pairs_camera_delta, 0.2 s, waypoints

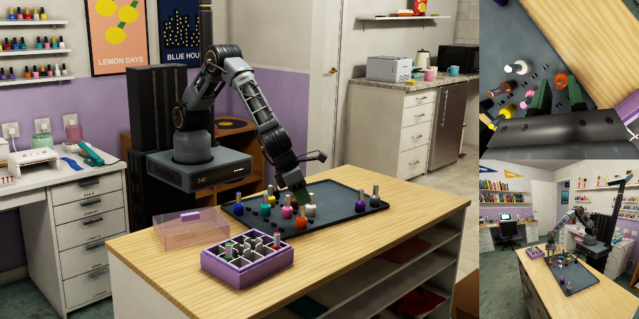R 183 110 1380, 43 85 30, 6 30 -95, 29. Base. Camera 622, 0 -95 -30

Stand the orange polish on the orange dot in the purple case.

position x=+0 y=+19 z=+6 | base forward=+0 left=+0 turn_left=+0.0
